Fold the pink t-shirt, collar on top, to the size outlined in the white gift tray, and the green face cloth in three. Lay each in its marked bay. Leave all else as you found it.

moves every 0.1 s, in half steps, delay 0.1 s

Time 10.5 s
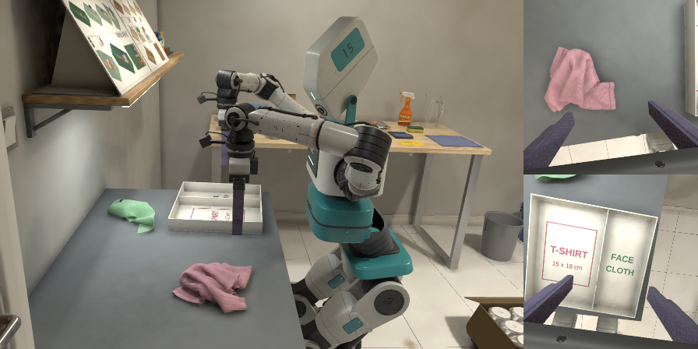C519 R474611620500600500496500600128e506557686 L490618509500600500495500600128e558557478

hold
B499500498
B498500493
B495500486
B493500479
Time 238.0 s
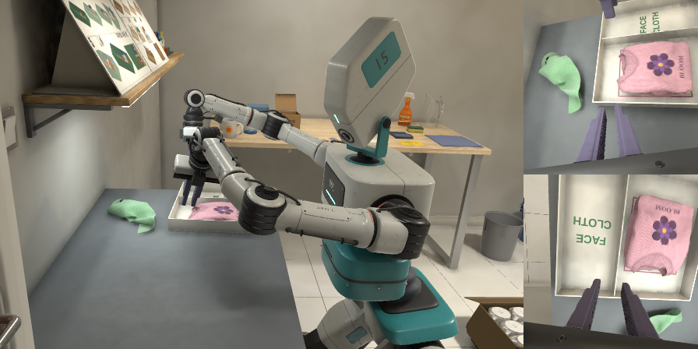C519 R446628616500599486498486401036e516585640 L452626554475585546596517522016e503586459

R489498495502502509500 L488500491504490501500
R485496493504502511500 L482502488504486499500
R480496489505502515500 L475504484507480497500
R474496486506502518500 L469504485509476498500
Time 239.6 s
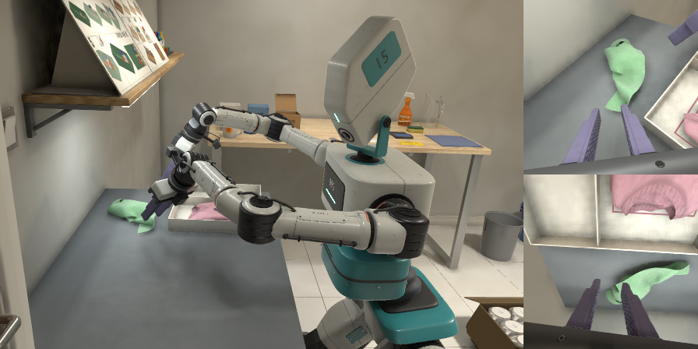C519 R423629602449586503492499400036e517587642 L423637552445574539561503579036e502594463

R467520483502502517500 L463542520507482504500
R468520487501500515500 L468542517505488503500e500516539
R472522490501500513500 L476538515e502514535
R477520491502500511500 L483532513
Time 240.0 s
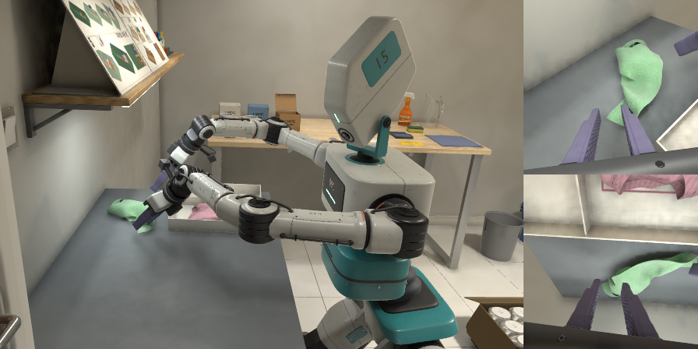C519 R416633599440579506491500400036e516590641 L415647557439571536551500586036e502599472

R485516495501500506500 L488524508
R492510498499500504500 L493514505500498500500
R496504499 L497504503
hold
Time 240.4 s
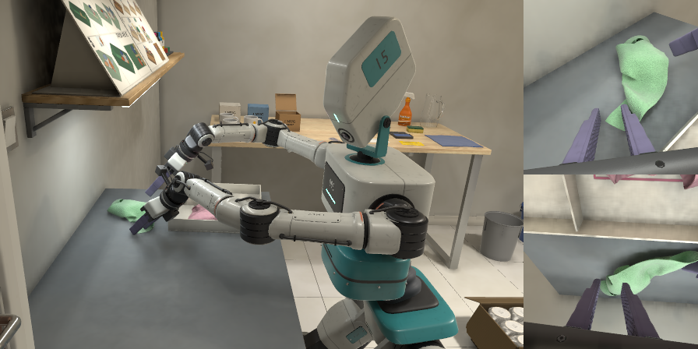C519 R414636598436577506491500400036e515592641 L413651558439571536550500586036e503602476

hold
L500502500
R500500502500500500492
R500500502498500500500
R499500504494500499500
R498500508488500497500
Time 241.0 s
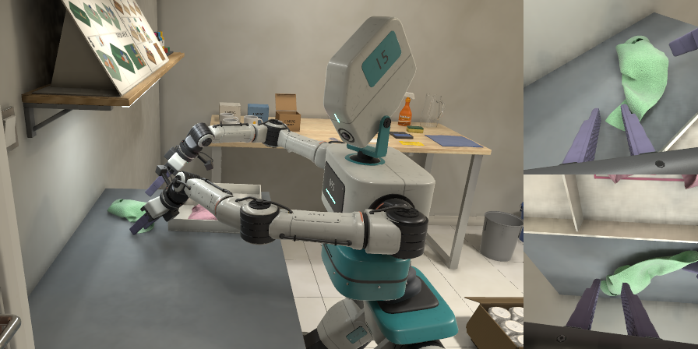C519 R413636598436577505491499400036e515592641 L413651558439571536550500586036e503602477

R498500510482500496500
R497500512479498493500
R495500511477498493500
R494500509475500494500
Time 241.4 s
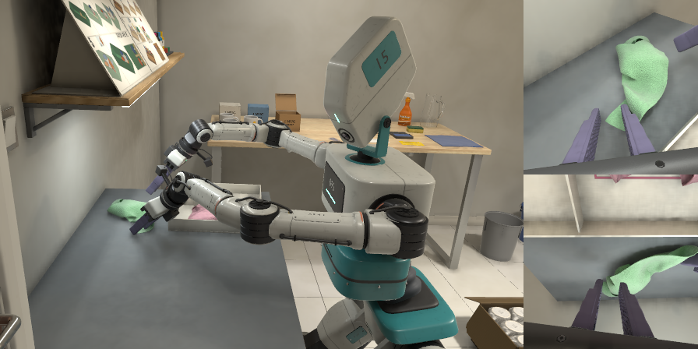C519 R413636600439579496491488401028e517593643 L413651558439571536550500586036e503602477

R492502507475500494500
R492502507475500492500
R493502503477498493500
R492504500477498495500
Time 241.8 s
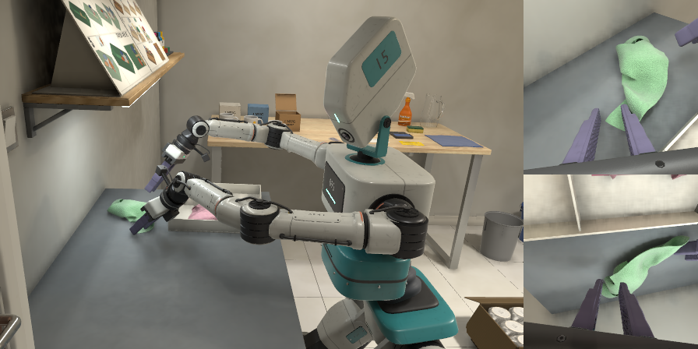C519 R412636601443580481490470405028e518595644 L413651558439571536550500586036e503602477

R490508498475498494500
R489516495475496492500e491508494 Le500500500
R487522495477496493500
R485524493479498495500
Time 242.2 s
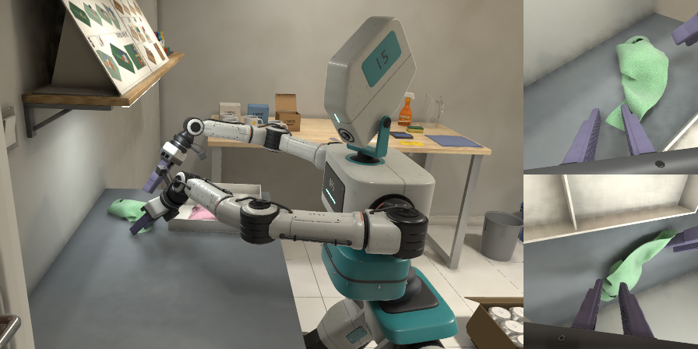C519 R410638601448578465490454412028e517598643 L413651558439571536550500586036e503602477

R484530490480498496500
R481530486
R480530481
R485524484500500500500
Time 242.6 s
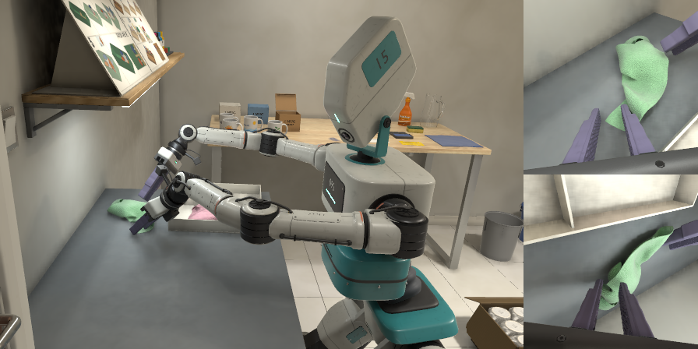C519 R406644599451574454490443419028e513601639 L413651558439571536550500586036e503602477

R492516492
R495508497
hold
hold
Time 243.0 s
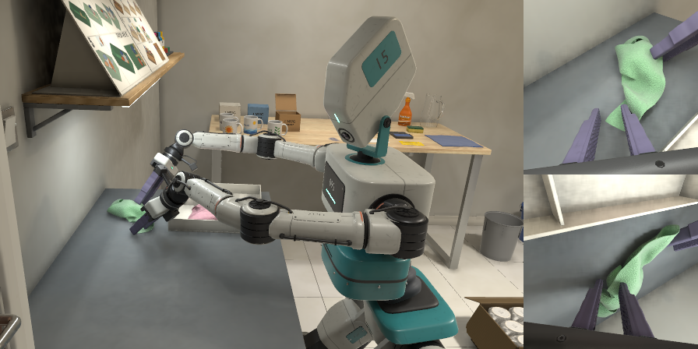C519 R404648596451574454490443419028e511603637 L413651558439571536550500586036e503602477

hold
R500498498500500500494 L501502504500500500486
R499496494 L505502507
R499496496
hold
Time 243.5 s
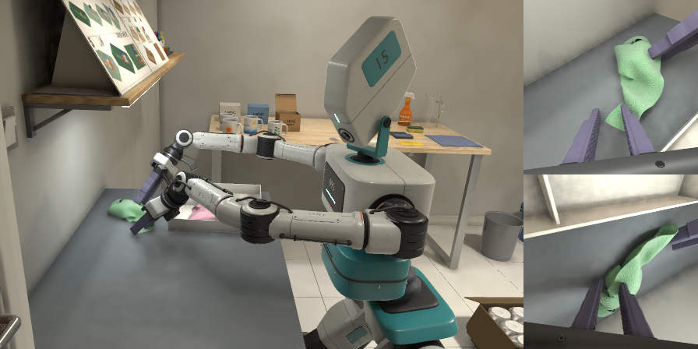C519 R404647595451574454490443419028e511603637 L414651559439570536550500587030e503602477

hold
hold
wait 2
R498498498500500500490 L500502502498500500490
R499496494 L503502505
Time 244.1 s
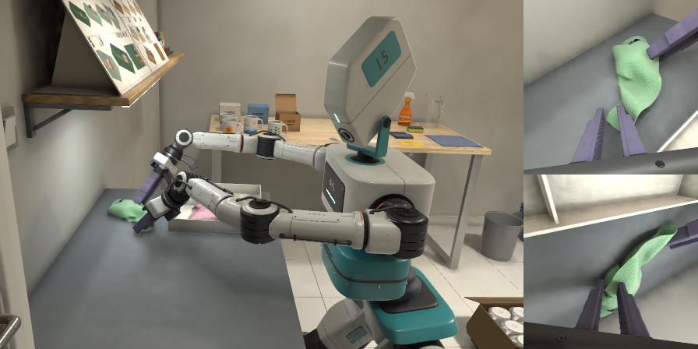C519 R404647596451574454490443419013e511603637 L414651559439570536550500586022e503602477

L503502505500500500500
hold
hold
hold
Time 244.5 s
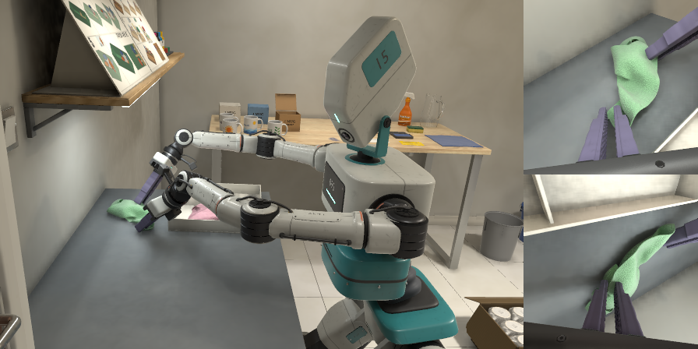C519 R404646595451574454490443419012e511603636 L414651560439570536550500586012e503602478

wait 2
R498498498500500500497 L501502504500500500497
R497498493 L505502507500500500507
R499498494 L505502507
L503502507
R500500502500500500497
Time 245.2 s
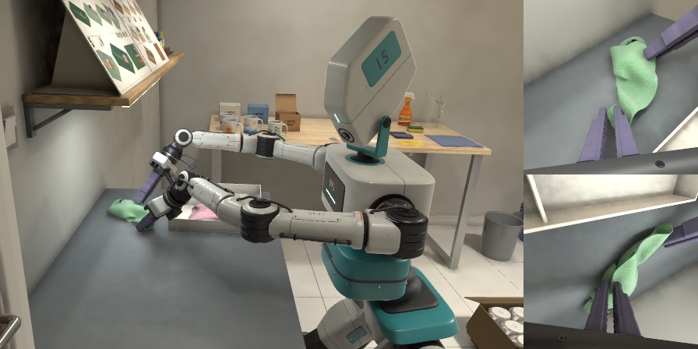C519 R403646594451574454490443419008e510602636 L415651561439570536550500586009e503602478

L500502502500500500497
hold
hold
hold
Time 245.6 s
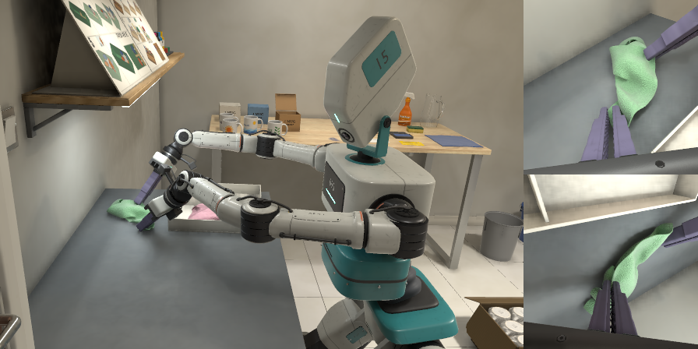C519 R403646594451574454490443419003e510602636 L415651561438570536550500586002e503602478

hold
hold
R500498498500502500497 L502498500500500498497
R500492498 L502494498500498498500
R502486498500506498500 L503484495502496498500
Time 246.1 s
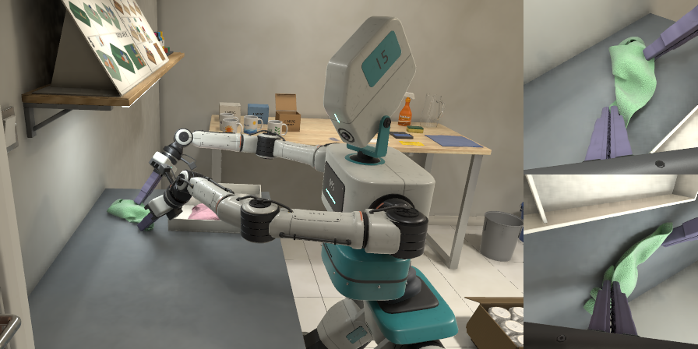C519 R403646594451574454489443419003e510602636 L415651561439571536550500586002e503602478

R505480495500510498504 L504474491503494497504
R506472491500512498500 L505466487505492495500
R506466489498514498500 L506460483505490495500
R509464486499516496500 L507458477505488495500
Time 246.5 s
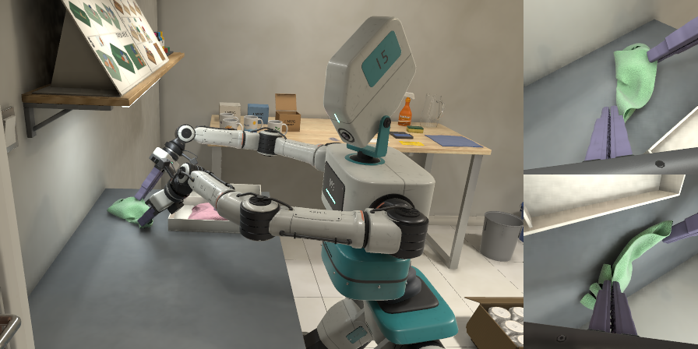C519 R405641592449575458482443420003e512600638 L416645559439571535545496589002e503599476

R513462480499520494500e503470503 L510458474508486493500
R512462474497522495500 L511462468510480490500
R513466468493522494500 L512466464513476488500
R514472462489522494500 L511470461515476489500
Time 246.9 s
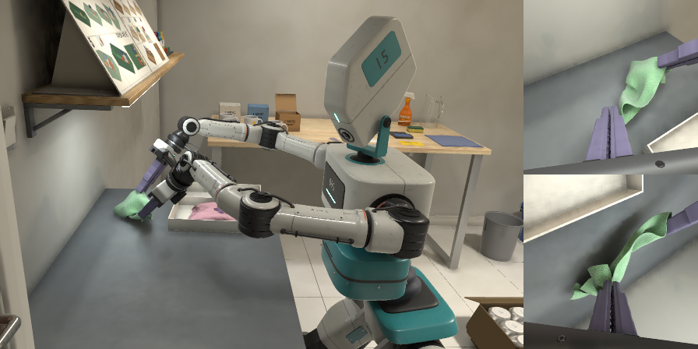C519 R407633588445576465469442425003e513595639 L418636552439573531533487594002e502595470

R514474454487522493500 L509472457515474489500e502480464
R515476450489522494500 L510476453515474487500
R517478450489522494500e494478490 L510478453513474487500
R517476449487522493500 L510480453513476488500
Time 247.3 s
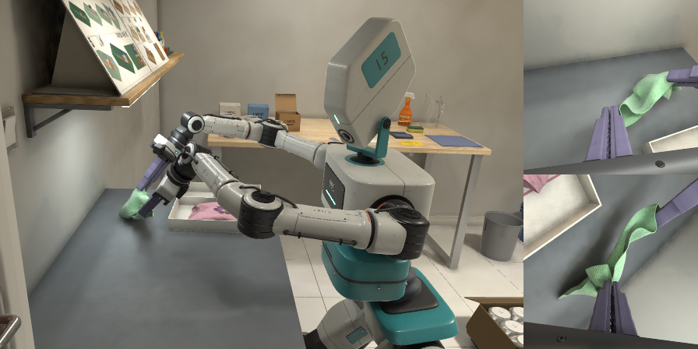C519 R410627578443576468454439436003e512592638 L421630543439574528513475596002e503591463

R519476449487522493500 L512480454513476488500
R520478453489522494500 L510480453513474488500
R522474458489520494500 L510476453513474488500
R524472458489516494500 L514474456515474489500
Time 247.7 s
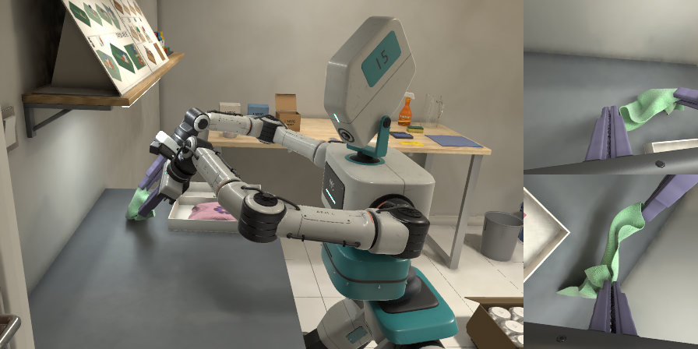C519 R415622567442576471441436450003e510588635 L423625533441577524492465593002e503589455

R525470460489516494500 L513472458515474489500
R527470461489516494500 L513472460515474489500
R529470461490514492500 L515472460517474489500
R531468462490514492500 L515470460516474491500
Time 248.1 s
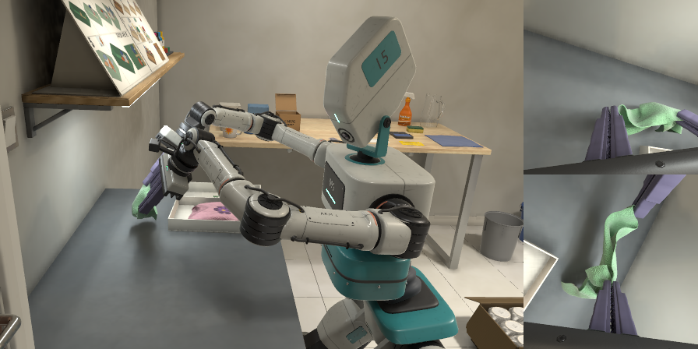C519 R421615559442577472433436463003e509584632 L426619523442579522471456585002e505587449

R531468464489516494500 L517470461514476491500
R532468466489516494500 L517468461515476489500e509484475
R534468468490514492500 L517468461515474489500e512480474
R535468471492514492500 L519468461514474491500
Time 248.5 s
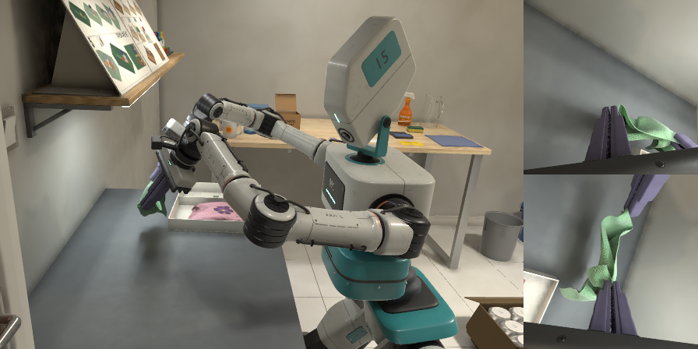C519 R428608551443578472426437476003e507580629 L430612515444580520453449572002e507585443

R535468473491514494500 L521466462516474491500
R534466475491514494500e503472488 L519466459517474489500
R536466477491516494500 L519464461517476489500
R538466478491516494500 L521460462517478489500
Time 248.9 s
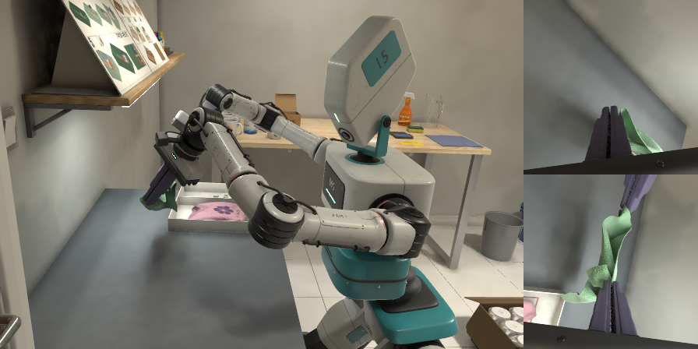C519 R435601546444578473421440489003e507575626 L435605506446582520437445554002e509582437

R537466480493514494500 L523458460519478490500
R536466483493512494500 L525458462519480490500
R534468483493512494500 L522460464517482489500
R531472488495512495500 L519464469514484491500
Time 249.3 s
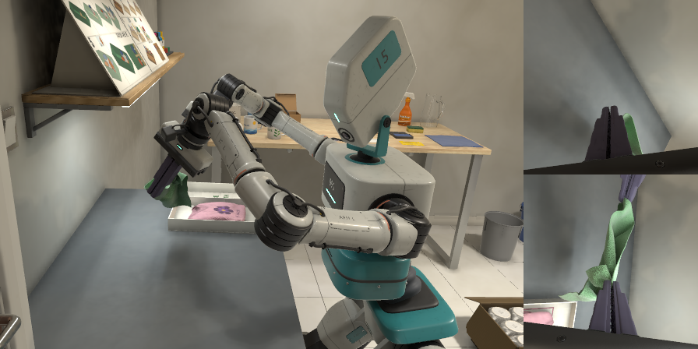C519 R444594542444579474418443501003e508569623 L440596498448583523425444535002e513579431

R526476491495510497500 L518468475514486493500
R522482493497508497500 L514474481510488494500
R517486496497506497500 L512480484507492495500
R511490496 L508488490505494497500
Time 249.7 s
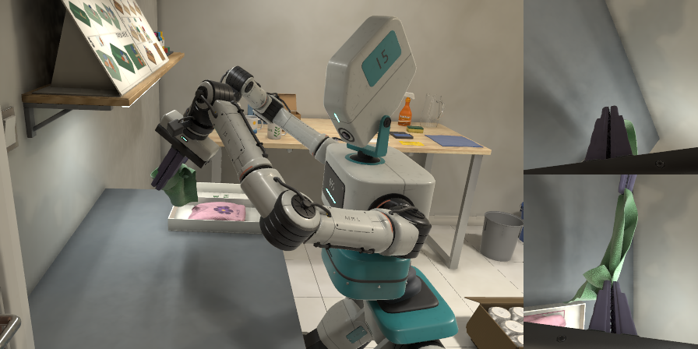C519 R449589540445580476417445509003e509566621 L443589493450583525420445523002e515577428

R506494499498502500500 L504492493503496497500
R502498500500502500500 L501496496502498498500
L500498500
R500500500
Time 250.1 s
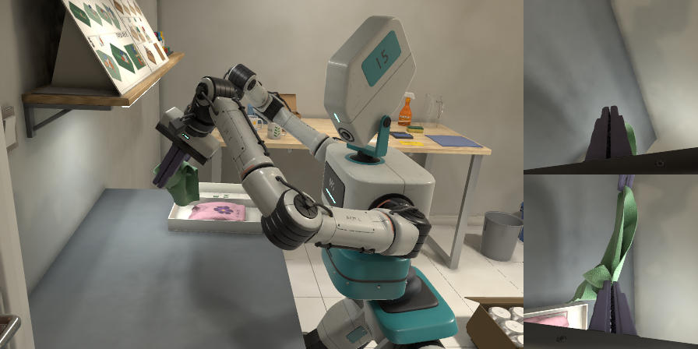C519 R450588539445580476417445511003e509565621 L444588491451583526418446519002e516577427

hold
hold
hold
hold
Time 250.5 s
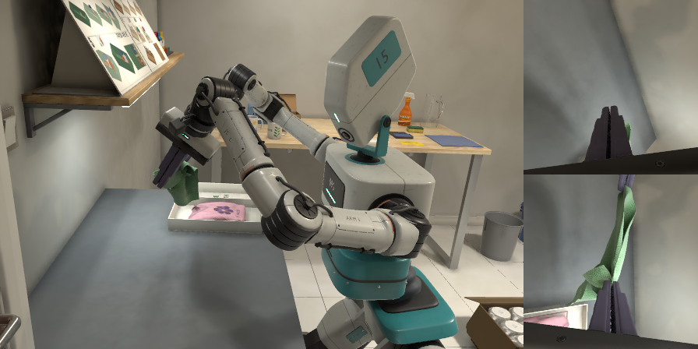C519 R451588539445580476417445511003e509565621 L444588492451583526418446519002e516577427

hold
hold
hold
R511482506499500494500 L510482500495498495500
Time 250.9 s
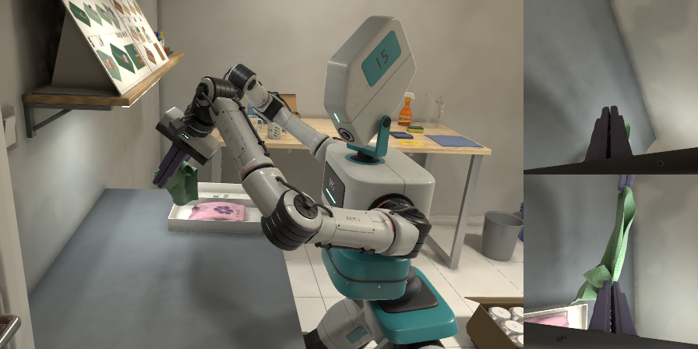C519 R451588539445580476417445511003e509565621 L444588492451583526418446519002e516577427

R522462511498500489500 L521462498490496492500e502454529
R535440510e518468494 L534442495487494495500e510444527
R542428505e521458488 L539428488488492499500e518442520
R541420499e518456482 L541420489491494502500e528434514
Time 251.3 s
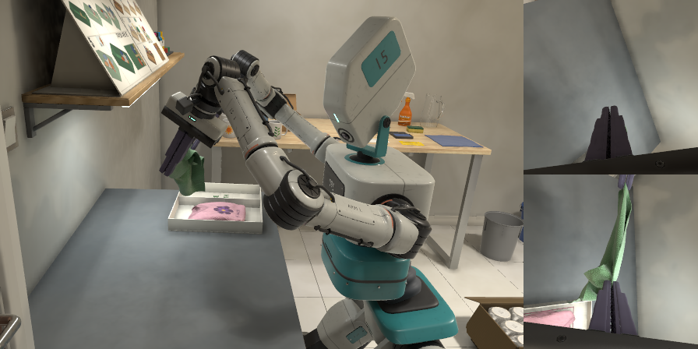C519 R456578541448582475414450511003e511561620 L450578491453586519416450520002e516569432

R535424498e515460477 L535424491e534432512
R520444500e513472480 L520446494498498500500e528450512
R506482501 L505480497e515478505
R498562502 L496560499e499528467
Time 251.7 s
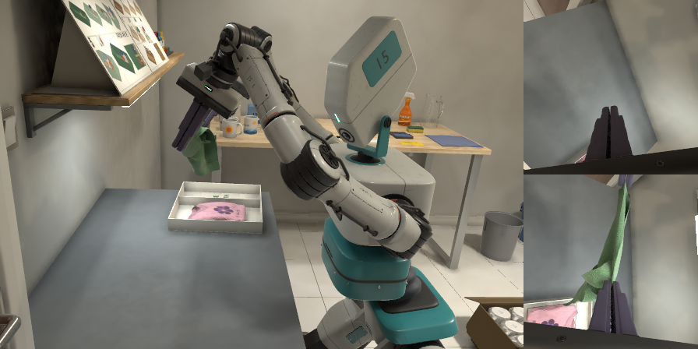C519 R462564541448582475414449511003e514553616 L456565490453587515416450520002e522556435

R496638501 L496638499e490572432
R498652502 L498652498500500500500
R502530500 L500532498
R502392502e511450461 L502392498
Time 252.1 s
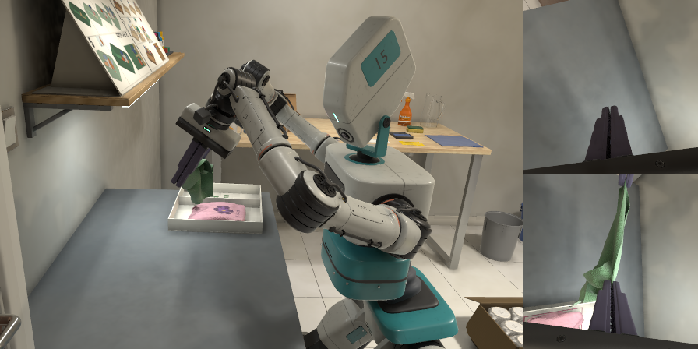C519 R462588541448582475414449511003e512563624 L455588489452587515416450520002e522567425

R506360501e515432448 L504358501
R502486500e503492495 L500486500
R496622501e489554543 L495622497
R494640501e488562546 L495642497
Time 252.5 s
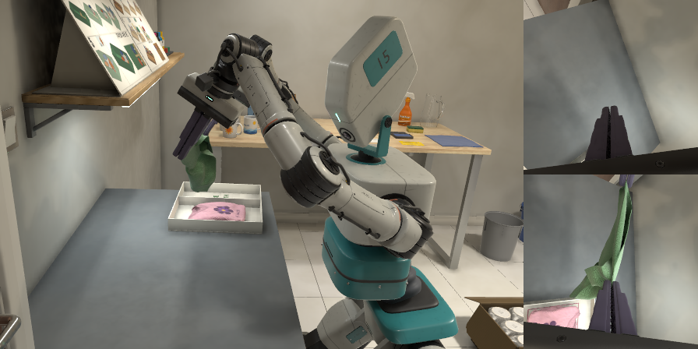C519 R462575541448582476415449511003e514555618 L456574490452586515416450520002e522559432

R500508500500500498500e499504504 L500512498
R502414502e506462471 L500414500
R495454503 L494454501
R479532504 L477532501
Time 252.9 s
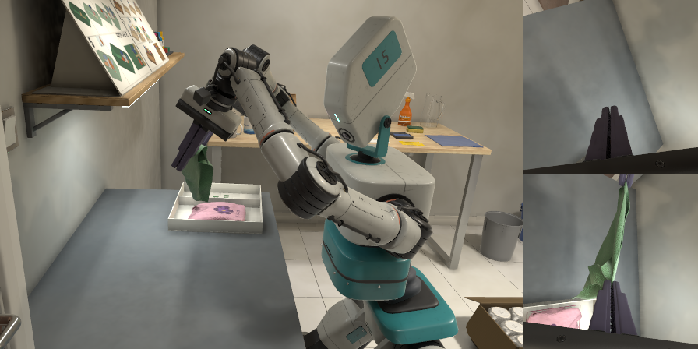C519 R462575541449582475414450511003e513558621 L456575490452587515416450520002e522562429

R471556504 L469556501
R479538504 L479540502
R491518504 L490518500
R498506502
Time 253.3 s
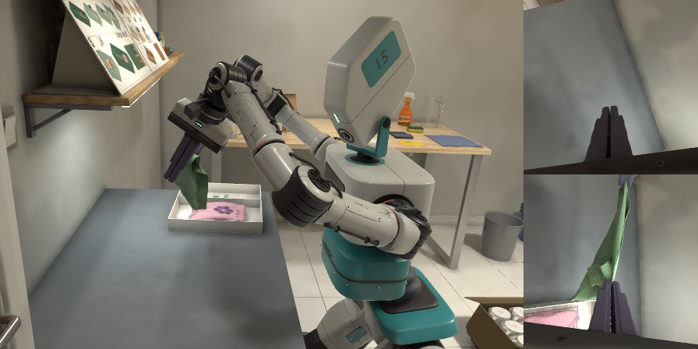C519 R457584541449582475414450511003e511562622 L451584490452587515416450520002e520566429

hold
hold
hold
hold
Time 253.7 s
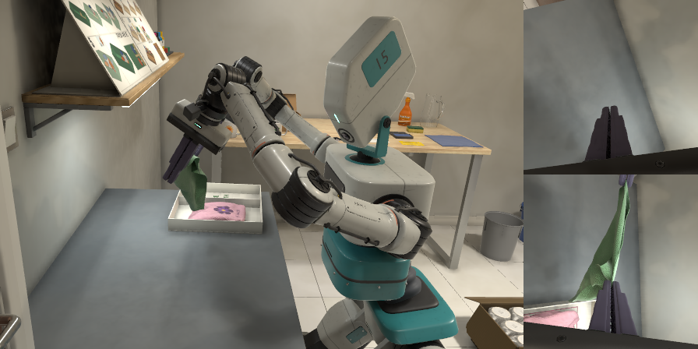C519 R457584541449582476414450511003e511563622 L450584490452587515416450520002e520567429

hold
hold
hold
hold
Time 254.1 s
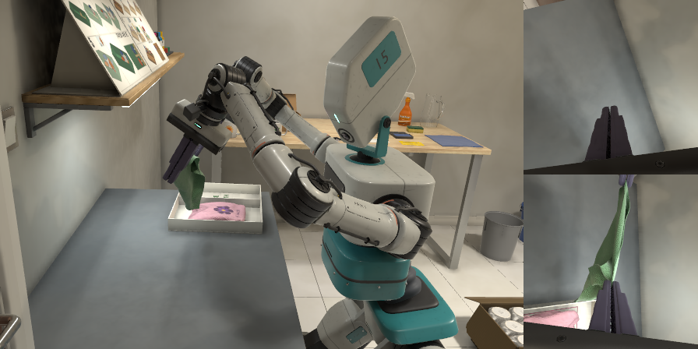C519 R457584541449582476414450511003e511563622 L450584490452587515416450520002e520567429

hold
hold
hold
hold
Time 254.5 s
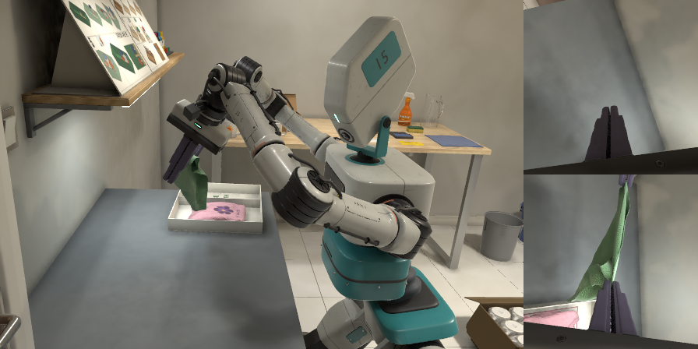C519 R457584541449582476414450511003e511563622 L450584490452587515416450520002e520567429

hold
hold
hold
hold
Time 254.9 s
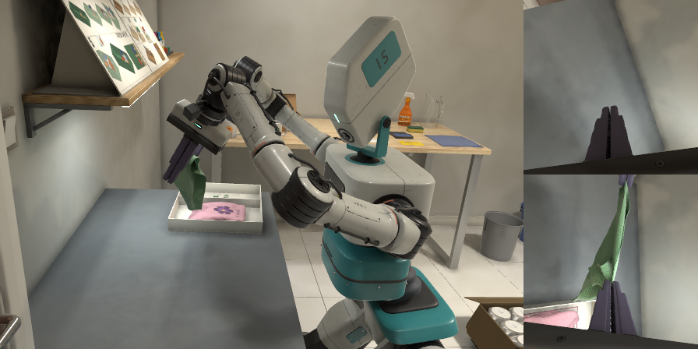C519 R457584541449582476414450511003e511563622 L450584490452587515416450520002e520567429

hold
hold
hold
hold
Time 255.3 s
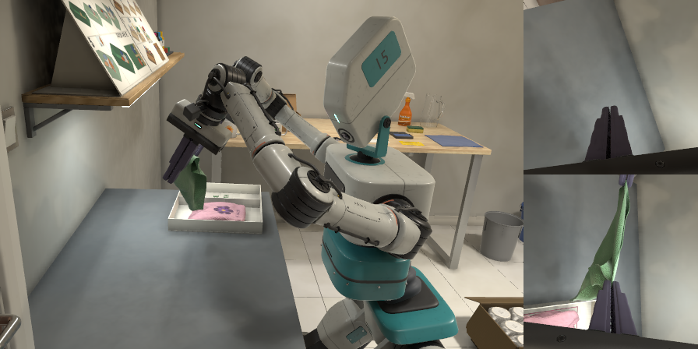C519 R457584541449582476414450511003e511563622 L450584490452587515416450520002e520567429

hold
R500500502500500500508
hold
hold
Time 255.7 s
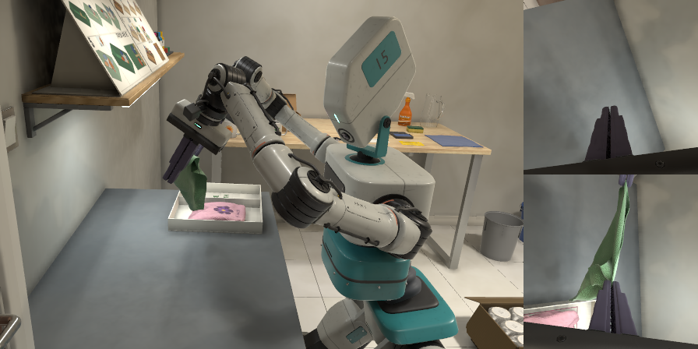C519 R457584541449582475414450511003e511563622 L450584490452587515416450520002e520567429

hold
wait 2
L501500496500500500490
L499500494
L498500491
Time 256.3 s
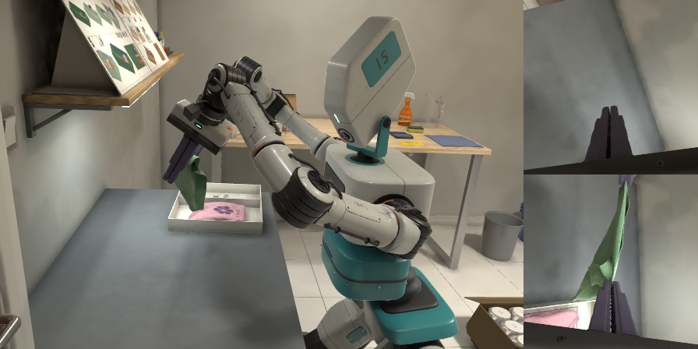C519 R457584541449582475414450511003e511563622 L450584490452587515416450520002e520567428

L498500489
L500500490
L500502490
hold
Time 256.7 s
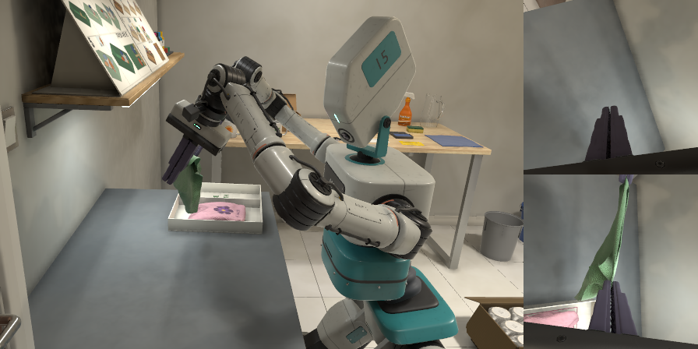C519 R457584541449582475414450511003e511563622 L450584488452586516416450520002e520567427

L499500496
hold
hold
hold
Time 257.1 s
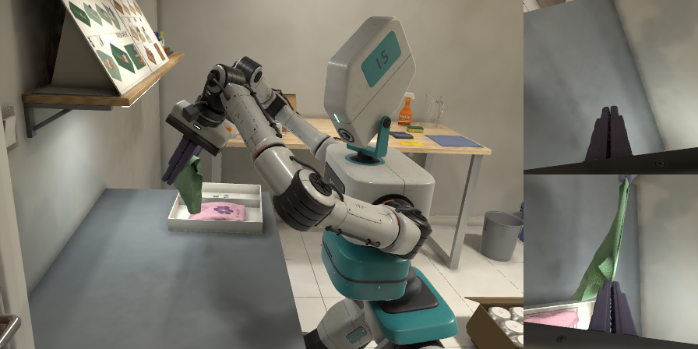C519 R457584541449582475414450511003e511563622 L450585488452586516416450520002e520567427

hold
hold
hold
R501500504500502500509
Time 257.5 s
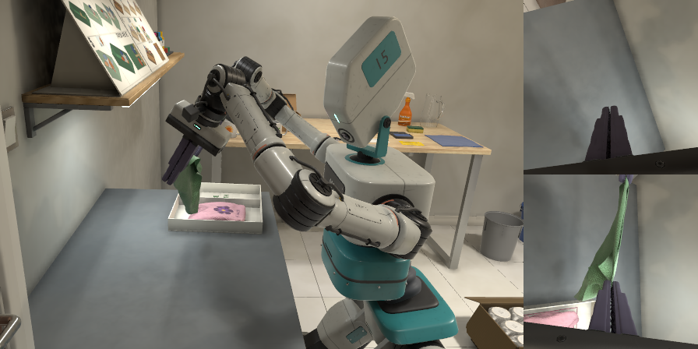C519 R457584541449582475414450511003e511563622 L450585488452586516416450520002e520567427

hold
R501500506
R500500508
hold
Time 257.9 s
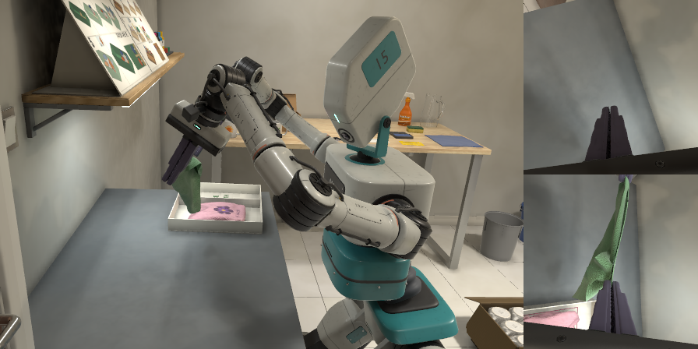C519 R457585542448582475414450512003e511563623 L450585488452587515416450520002e520567427

R500498502
hold
hold
hold
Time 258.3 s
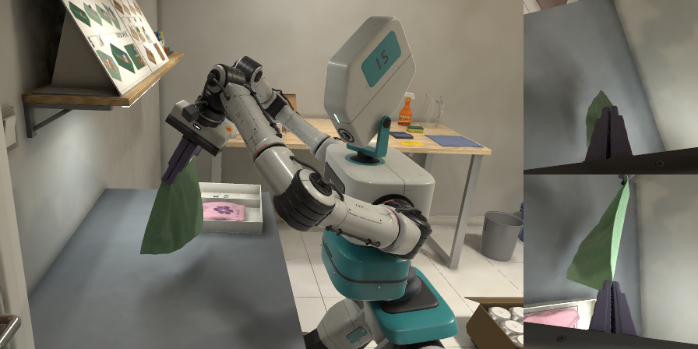C519 R457584542449582475414450512003e511563623 L450585488452587515416450520002e520567427

hold
hold
hold
hold
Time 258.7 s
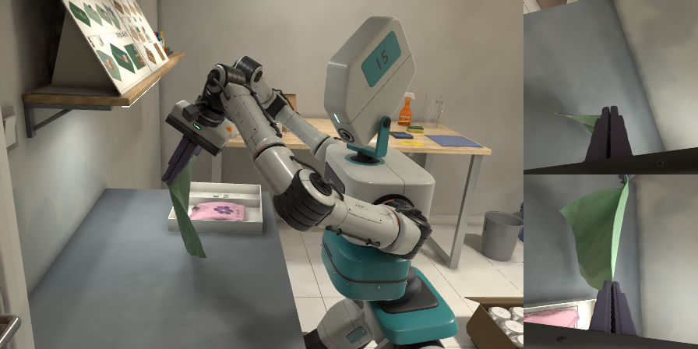C519 R457584542448582475414450512003e511563623 L450585488452587515416450520002e520567427

hold
hold
hold
hold
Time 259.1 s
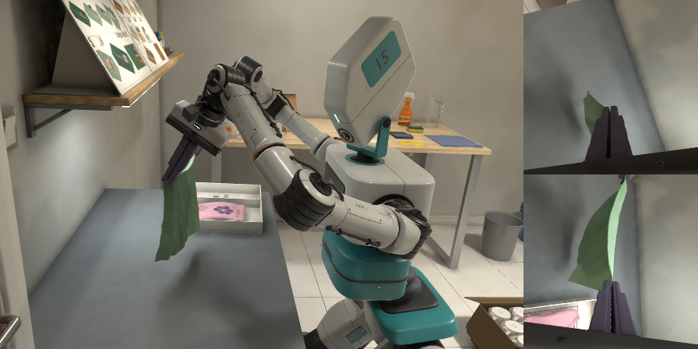C519 R457584542448582475414450512003e511563623 L450585488452587515416450520002e520567427

hold
hold
hold
hold
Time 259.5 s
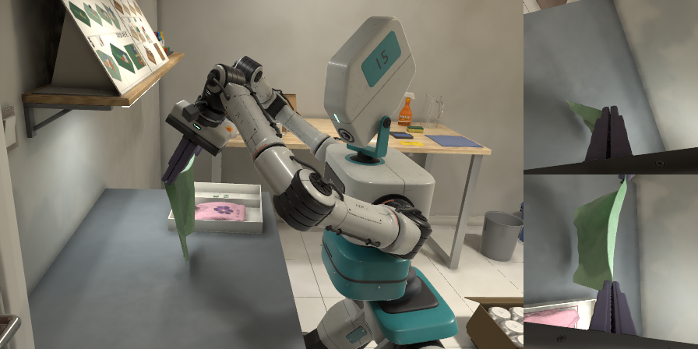C519 R457584542448582475414450512003e511563623 L450585488452587515416450520002e520567427

hold
hold
hold
hold
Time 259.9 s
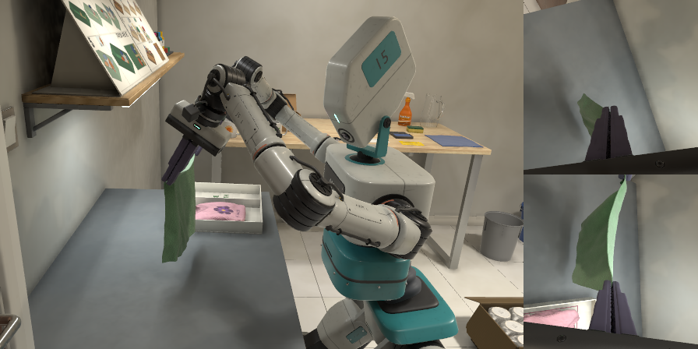C519 R457584542448582475414450512003e511563623 L450585488452587515416450520002e520567427

hold
hold
hold
hold
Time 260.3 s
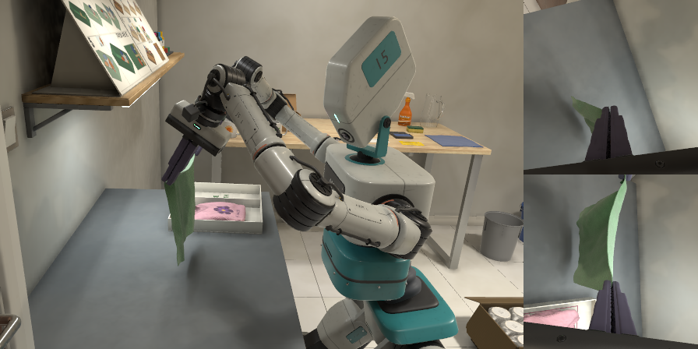C519 R457584542448582475414450512003e511563623 L450585488452587515416450520002e520567427

hold
hold
hold
hold
